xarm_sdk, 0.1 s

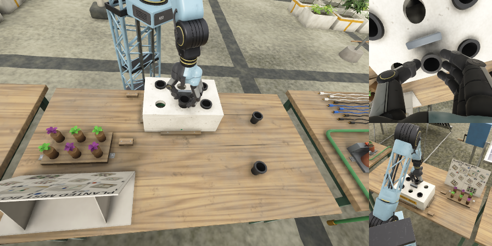R 573 -323 181, 3 3 -100, 91 41 4, 50, tips 0 -35 175, 30 30 177, 0 38 178, -30 30 177. Camera 859 -771 716, -30 51 -81, 77 63 12
arm.set_servo_cartesian([572.6, -322.7, 180.6, 177.7, -0.7, 114.4])
arm.set_gripper_position(276)
arm.move_thumb(0.0, -35.0, 175.4)
arm.move_index(30.3, 29.6, 177.2)
arm.move_middle(0.0, 37.8, 178.4)
arm.move_ring(-30.3, 29.8, 177.1)

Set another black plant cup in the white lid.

arm.set_servo_cartesian([572.7, -322.9, 167.4, 177.7, -0.6, 114.4])
arm.set_gripper_position(193)
arm.move_thumb(0.0, -29.3, 174.3)
arm.move_index(30.3, 29.5, 177.2)
arm.move_middle(0.0, 28.0, 176.6)
arm.move_ring(-30.3, 30.3, 177.2)
